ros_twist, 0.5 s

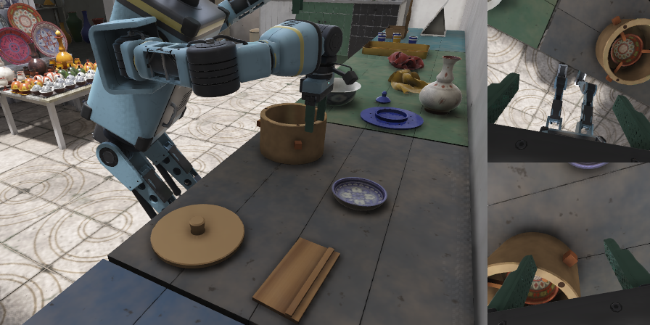R 538 -204 155, 0 0 -100, -27 -96 0, 80. L 442 129 403, 0 0 -100, 0 -100 0, 110. Base. Camera 564 -1104 514, -21 85 -48, 97 23 -1

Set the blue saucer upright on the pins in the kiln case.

right_twist: {linear: {x: 0.158, y: -0.136, z: -0.106}, angular: {x: 0.00, y: 0.00, z: 0.00}}
right_gripper: {position: 0.080}
left_twist: {linear: {x: 0.000, y: 0.000, z: 0.000}, angular: {x: 0.00, y: 0.00, z: 0.00}}
left_gripper: {position: 0.110}
cmd_vel: {linear: {x: 0.000, y: 0.000}, angular: {z: 0.000}}
